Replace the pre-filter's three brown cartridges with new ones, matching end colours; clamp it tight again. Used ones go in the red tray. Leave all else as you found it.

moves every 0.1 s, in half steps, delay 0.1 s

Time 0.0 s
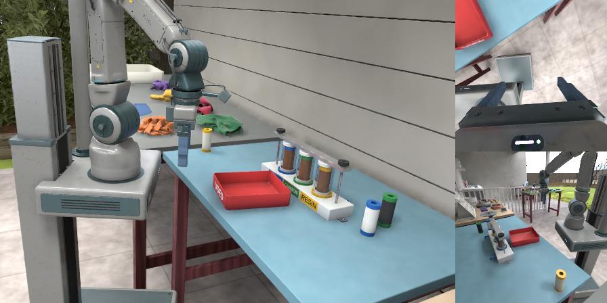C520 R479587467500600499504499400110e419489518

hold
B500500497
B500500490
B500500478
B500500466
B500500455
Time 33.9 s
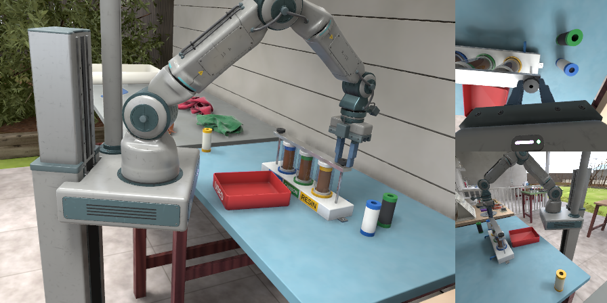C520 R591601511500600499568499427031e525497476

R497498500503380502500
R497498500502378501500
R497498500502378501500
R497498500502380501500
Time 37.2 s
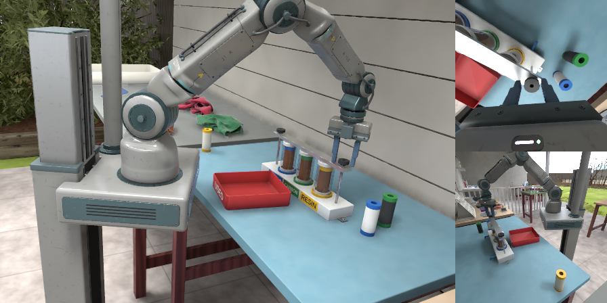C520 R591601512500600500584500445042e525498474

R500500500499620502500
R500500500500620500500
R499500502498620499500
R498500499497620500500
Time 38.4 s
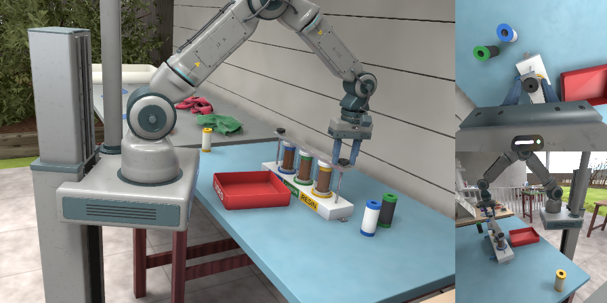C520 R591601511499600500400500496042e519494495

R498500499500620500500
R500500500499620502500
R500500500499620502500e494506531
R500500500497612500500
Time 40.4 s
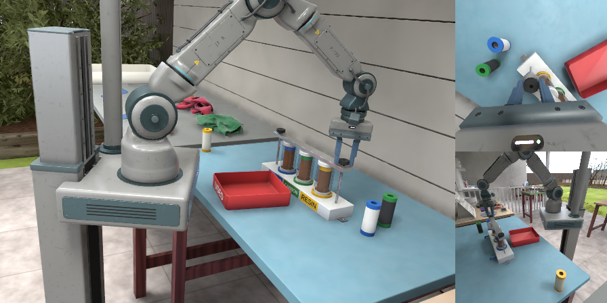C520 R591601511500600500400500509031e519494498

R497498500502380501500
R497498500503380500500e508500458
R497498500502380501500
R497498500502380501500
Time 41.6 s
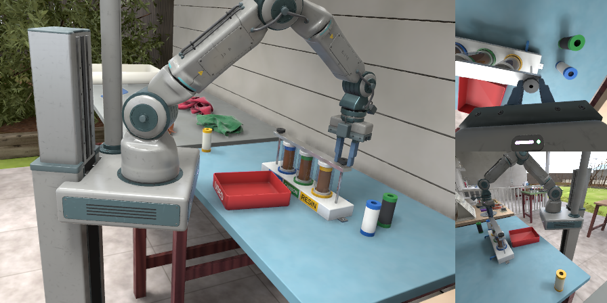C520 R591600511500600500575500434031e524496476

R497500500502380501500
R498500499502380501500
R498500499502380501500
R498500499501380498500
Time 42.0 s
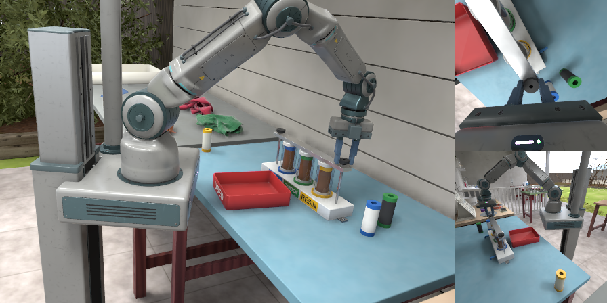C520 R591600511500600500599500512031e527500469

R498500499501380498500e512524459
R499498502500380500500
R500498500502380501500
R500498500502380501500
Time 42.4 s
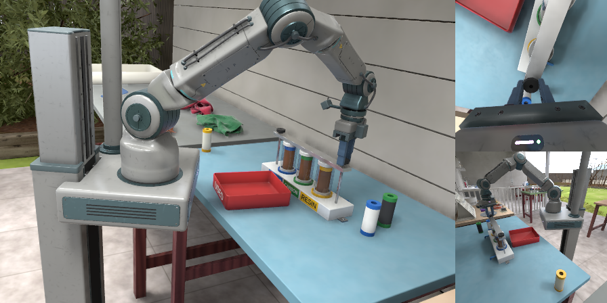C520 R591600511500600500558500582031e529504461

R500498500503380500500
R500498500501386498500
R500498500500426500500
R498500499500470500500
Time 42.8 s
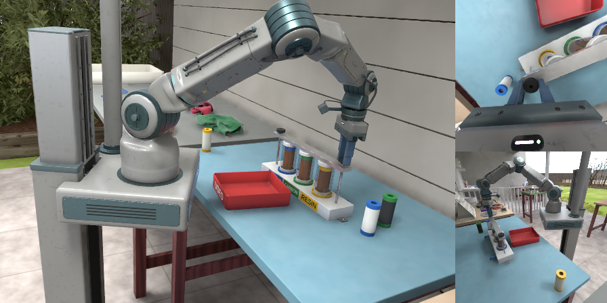C520 R591600511500600500482500598031e531509455

hold
R500500500500500500500
hold
hold
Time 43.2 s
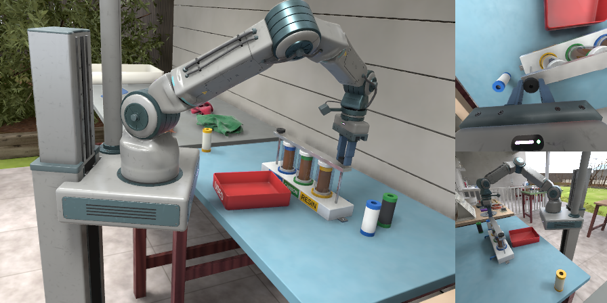C520 R591600511500600500476500597031e532510454

R498490499500502500500
R498476499500506500500
R495460493500518500500
R488452486500530500500
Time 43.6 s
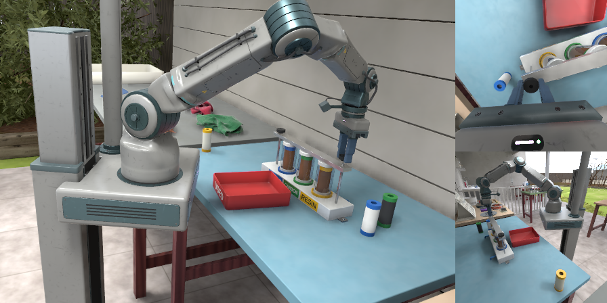C520 R591597511500600500479500598031e531509454

R477460471500536500500e464464484
R468474459500538500500e460464476
R462492452499538502500
R460504450499538502500
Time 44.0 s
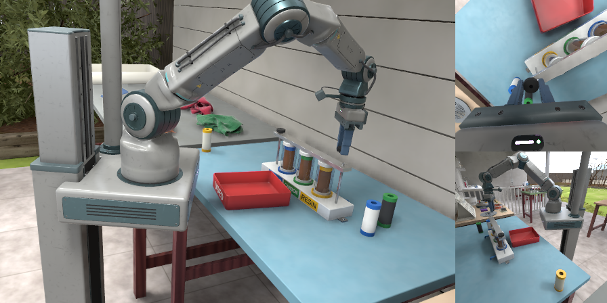C520 R586590505500600501504499600031e524502452

R461520453500538500500
R466530455500540500500
R470540461500540500500
R475546467499538502500
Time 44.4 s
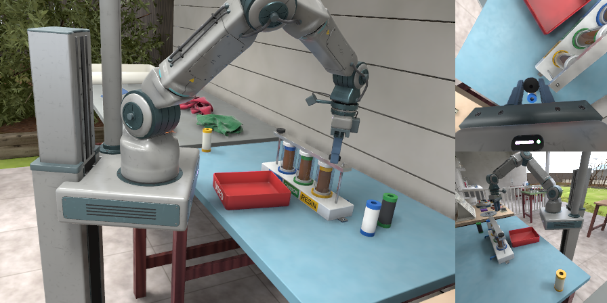C520 R579594496500600500531500595031e517496448

R477552471499538502500
R480556477500538500500
R484560482500538500500
R487560484500538500500
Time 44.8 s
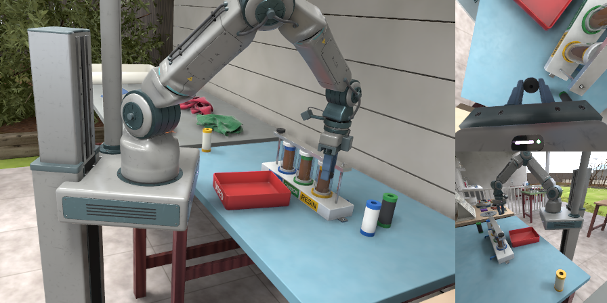C520 R574605490500600501555500583031e516496447

R490562487498538499500
R492562488498538499500
R493562492500538500500
R495562493500538500500
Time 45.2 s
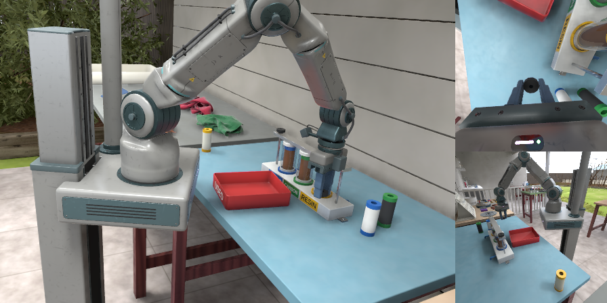C520 R572618488500600500575500566031e520498450

R497564495500538500500
R497564498500538500500e530528516
R497564498500538500500e532530518
R498560499498538499500e531530522
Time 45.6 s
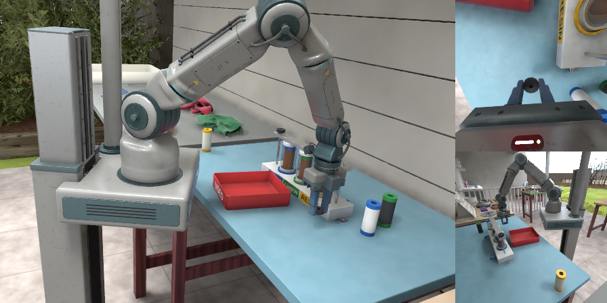C520 R571631487500600501590500543031e526503453

R498550499498530499500e527524521
R500540500500520500500e520520516
R500526500500510500500e514514511
R500520500
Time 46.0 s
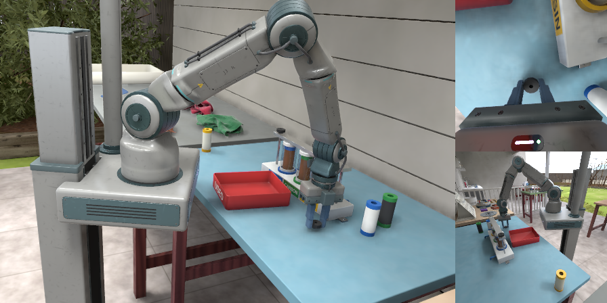C520 R571641487500600500597500525031e531509457

hold
hold
R500504500500500500514
hold
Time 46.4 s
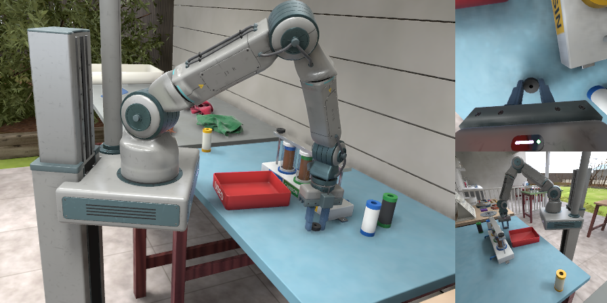C520 R571642487500600500597500525032e533510458

hold
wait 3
R500488500
R500472500502502501500
R500450500500514500500
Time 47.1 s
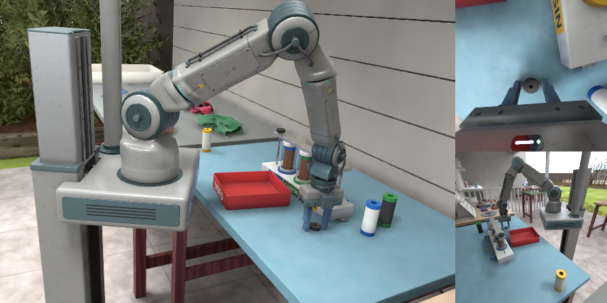C520 R571642487500600500597500525045e532510458

R499436502500528500500
R499426504499538502500
R498426506499540502500
R498426509500540500500
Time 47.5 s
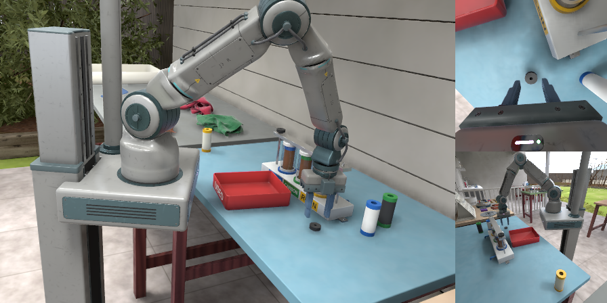C520 R571630487500600500600500508045e526502458

R497428513500540500500
R498428516500540500500
R498430522500538500500
R496430525500540500500
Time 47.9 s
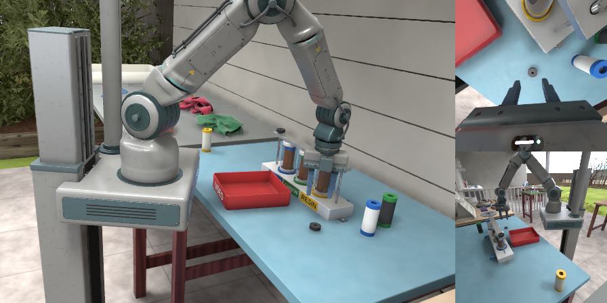C520 R571615489500600500598500480045e517492461

R495432529500540503500
R494436533500540503500
R496438537500538500500
R492442542500538500500
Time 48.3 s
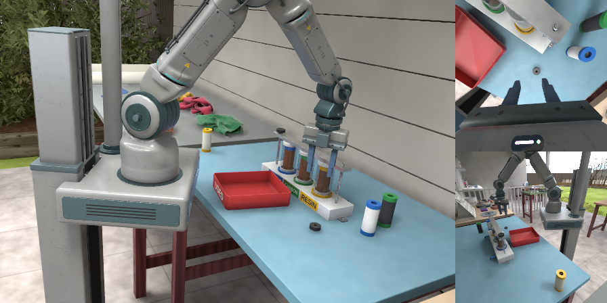C520 R570600496500600500587500451045e508484468

R491444547500540500500
R491448549500540500500
R490452554500540500500
R490456558500540500500
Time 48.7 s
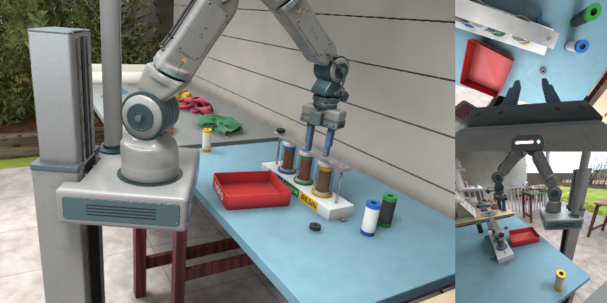C520 R568590504500600500573500431045e503481473

R490460561499540502500
R490464564499538502500
R489468565500538500500
R488474567500540500500
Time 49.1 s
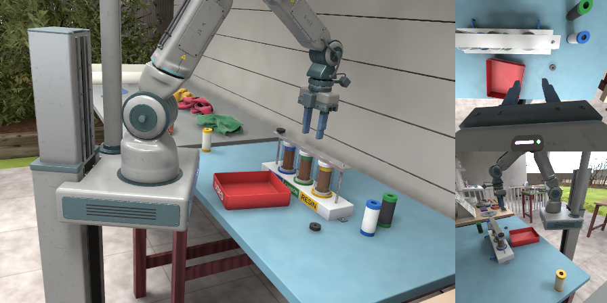C520 R566581517500600500551500414045e500479479

R488476567500540500500
R488480570500540500500
R488482570500540500500
R487486571500540500500
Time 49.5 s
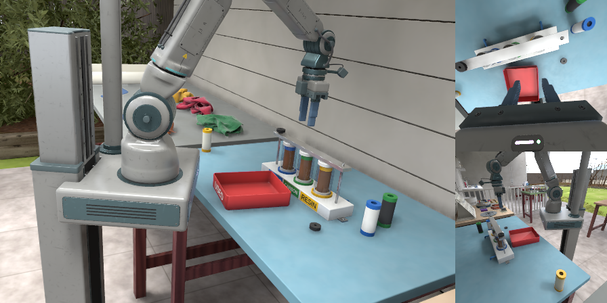C520 R564576530500600500525500403045e499479485

R488488572500540500500
R488490572500540500500
R487494571500540500500
R487496571500538500500e514514531
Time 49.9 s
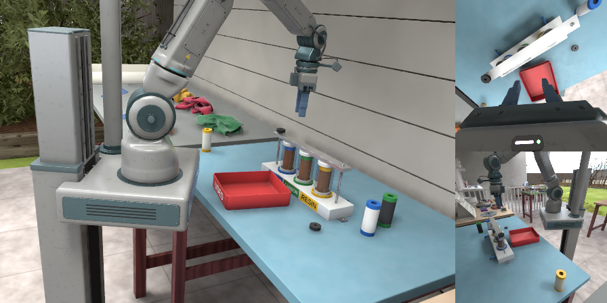C520 R561574545500600500497500400045e500480492

R487496574500538500500
R488498572500540500500
R487502571500540500500
R487506571500540500500
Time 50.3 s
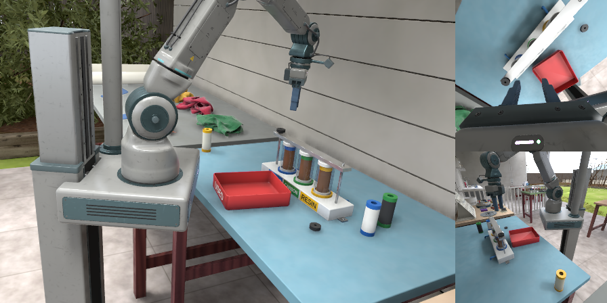C520 R559573560500600500470500405045e502483500

R488510572500540500500
R487516571500540500500
R488524567500540500500
R489538555501540498500
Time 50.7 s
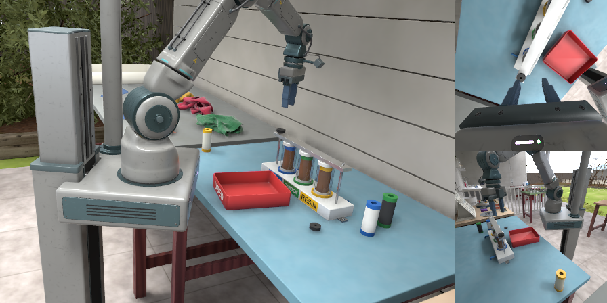C520 R556575575499600500445500417045e504487509

R494550543501538498500
R497548523500528500500
R498536509500516500500
R500520500
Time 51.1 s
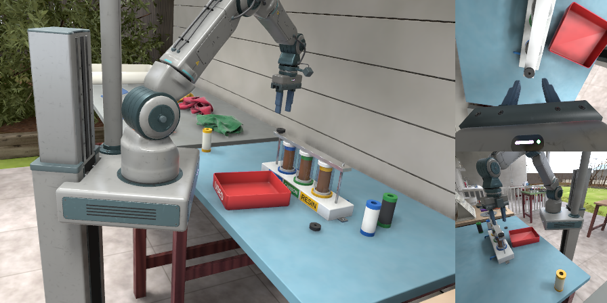C520 R554585584500600500425500434045e506493518

R498506499500502500500
hold
hold
R501500498
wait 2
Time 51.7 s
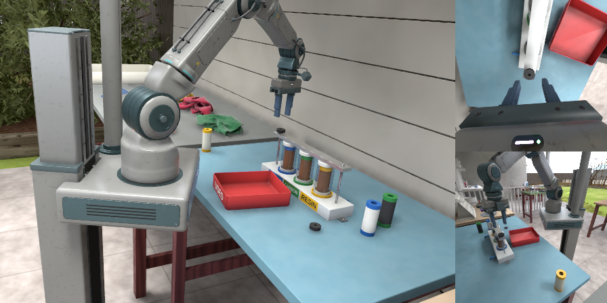C520 R554586584500600500424500436045e507493518

hold
R502506501500510500500
R502514501500522500500
R503522502500530500500
R503524502500534500500
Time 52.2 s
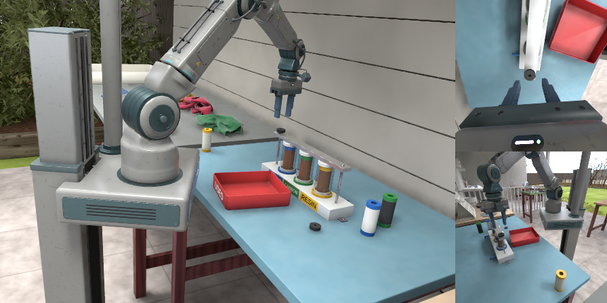C520 R555587584499600500419500441045e507494519

R503524502500536500500
R502524501498536499500
R500524500498536499500
R500526500500534500500
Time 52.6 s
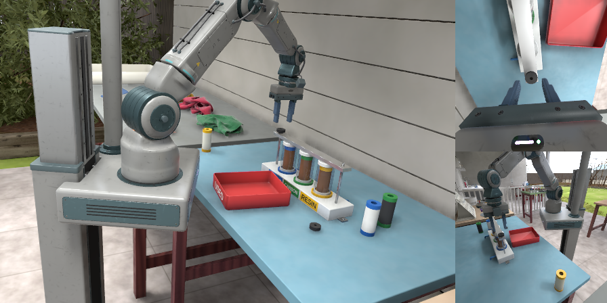C520 R555592584499600500407500462045e507495522

R501528498500524500500
R501530498500514500500
R499528502
R500524500
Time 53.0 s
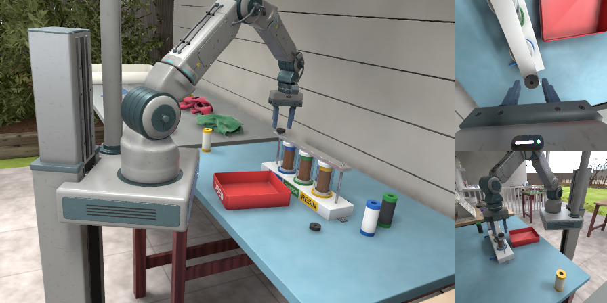C520 R555599584500600500402500480045e507498525

R500516500
R501506498
hold
R500498497500500500477
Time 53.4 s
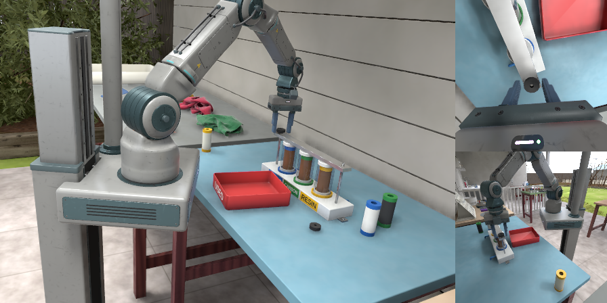C520 R555602585500600500402500480045e508498525

hold
R500500500
hold
hold
hold
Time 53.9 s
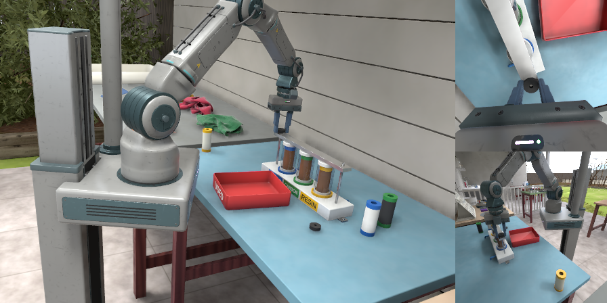C520 R555602584499600500402499480031e508498525

R502500501501456498500e514500486
R502500501501410498500
R502500501503384500500
R502500501503382500500
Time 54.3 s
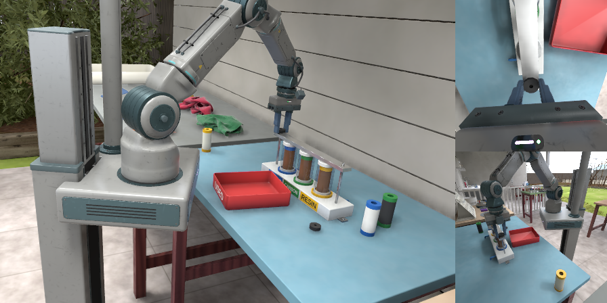C520 R555602584500600500417500444031e510499523

R502500501503382500500
R502498501502382501500
R500498500502382501500e532512472
R500498500502382501500
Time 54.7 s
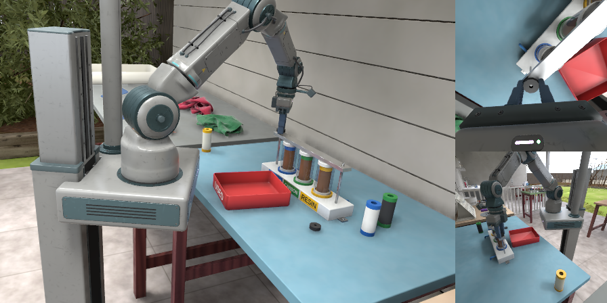C520 R555601584500600500485500401031e515500519

R500498500502382501500
R500498500502382501500
R500498500503382502500
R500498500503382502500
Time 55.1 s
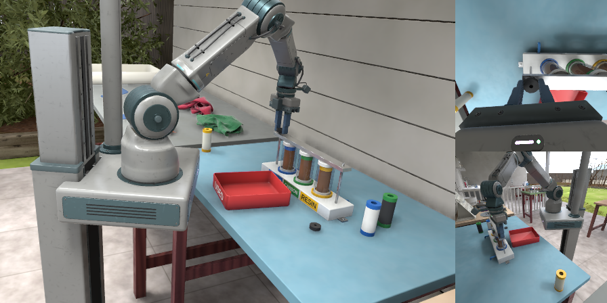C520 R555601585500600499562499421031e521503514

R500498500503382502500e531522474
R500498500502382501500
R500498500502382501500
R500498500502382501500
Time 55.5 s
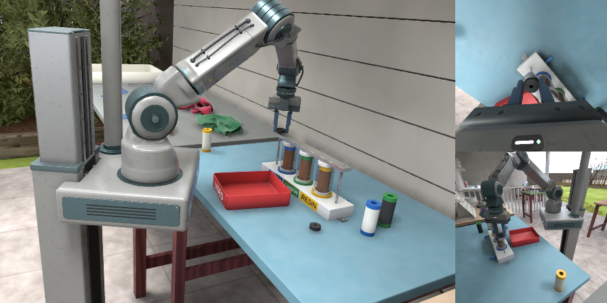C520 R555601585500600500600500492031e526507510

R500498500502382501500e531528476
R501498498502382501500
R501498498502384501500
R503498500502384501500
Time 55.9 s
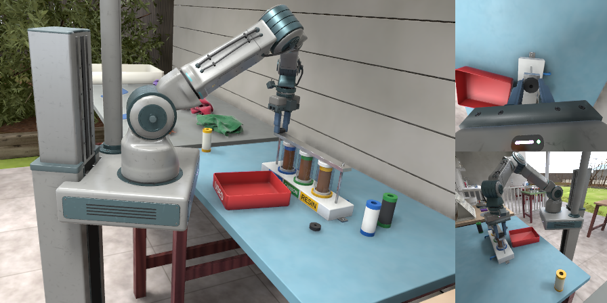C520 R555601585501600500574500568031e532512506

R503498500502382501500
R503498500502382501500e525534484
R502498501500382500500
R502498501500382500500
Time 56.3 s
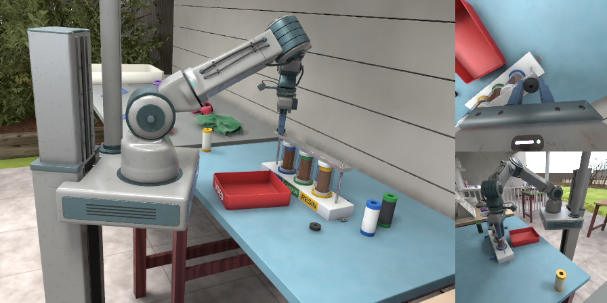C520 R555601584500600500501500600031e536517502

R502498501502382501500
R502496501502390501507e519530489
R502496501502428501500
R502498501502470501511
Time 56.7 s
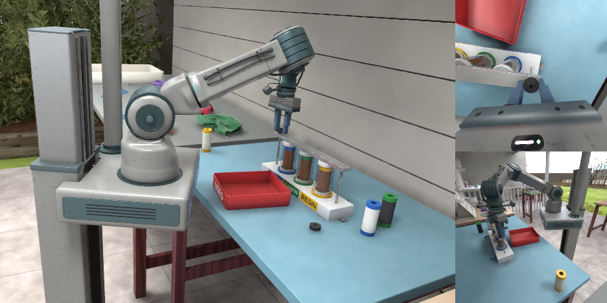C520 R555601584500600500431500572031e540523500

R502498501501494498500
hold
hold
hold
